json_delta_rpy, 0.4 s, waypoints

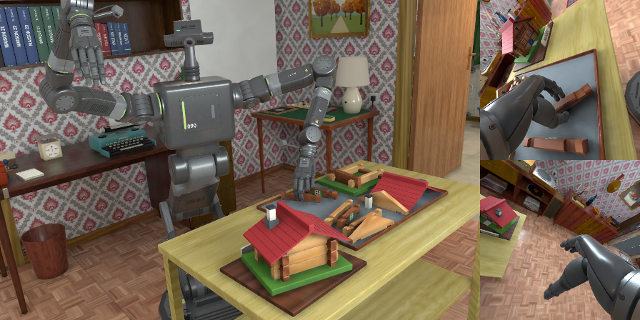R 432 -374 1338, 0 0 -100, 100 0 0, 96, tips 15 -12 123, 21 106 124, 4 106 125, -13 107 122, -28 104 102. L 353 277 831, 0 0 -100, -74 68 0, 31, tips 15 -24 124, 24 -69 126, 7 -70 125, -10 -40 66, -21 -39 60. Base. Camera 1613 -444 1445, -89 34 -31, 38 92 -7

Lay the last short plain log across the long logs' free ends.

{"right": {"position": {"x": -0.1, "y": -0.1, "z": 0.0}}, "left": {"position": {"x": -0.8, "y": -0.9, "z": -2.1}, "rotation": {"roll": -0.1, "pitch": -0.1, "yaw": 0.0}, "grip": 0.29, "thumb": {"thumb_x": 0.1, "thumb_y": -2.5, "thumb_z": 0.0}, "index": {"index_x": 0.0, "index_y": 3.5, "index_z": 0.0}, "middle": {"middle_x": 0.0, "middle_y": 2.5, "middle_z": 0.0}, "ring": {"ring_x": -0.1, "ring_y": 0.2, "ring_z": -0.4}, "little": {"little_x": 0.2, "little_y": 0.0, "little_z": 0.1}}, "base": {"forward": -0.1, "left": 0.1, "turn_left": 0.0}}
